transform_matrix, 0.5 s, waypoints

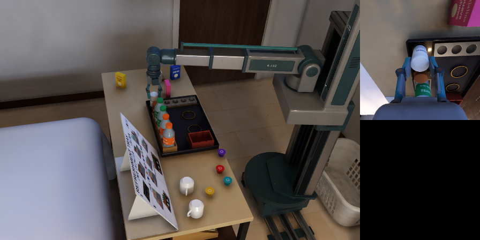R 791 31 89, 0 0 -100, -97 -24 0, 41. Base. Camera 703 1532 1225, -3 -75 -66, -100 0 4
matrix: 0.237 -0.972 -0.002 0.791 -0.972 -0.237 0.001 0.031 -0.002 0.001 -1.000 0.089; gripper: 0.041
base: 0.000 0.000 0.000

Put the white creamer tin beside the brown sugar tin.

matrix: 0.236 -0.972 -0.002 0.792 -0.972 -0.236 0.002 0.031 -0.002 0.001 -1.000 0.079; gripper: 0.037
